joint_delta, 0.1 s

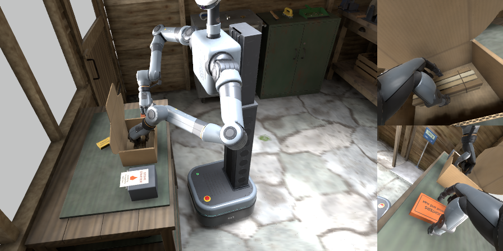R joints 53 74 -81 133 67 -31 -3, 415 -76 32, 0 4 -100, 24 97 4, 49, tips 17 1 124, 27 88 125, 6 44 75, -13 40 67. L joints 10 62 -36 131 27 -60 67, 498 169 63, -1 -25 -97, -100 0 0, 33, tips 17 -12 124, 26 -77 125, 6 -45 63, -14 -43 56. Torso joints 715. Base. Camera 453 1160 893, -16 -77 -62, -96 26 -7

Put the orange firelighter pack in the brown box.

R496497499498494502501495t500503500i500495500m500500500r500500500 L486482482473467529494485t502488499i499512498m500500500r500500500 B500500500
